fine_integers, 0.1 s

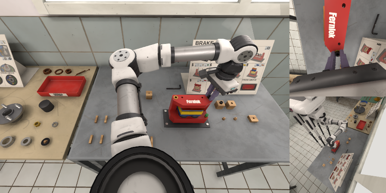R 579 -309 164, -1 2 -100, 96 27 0, 15. Base. Head -3 52. Camera 245 -4 605, 62 -3 -79, -5 -100 0
57943,-30919,16364,-18908,-24891,-113,1493,0,0,0,-512,9060

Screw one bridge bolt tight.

57850,-30906,16314,-21662,-22521,48,0,-6,-4,0,-508,9059
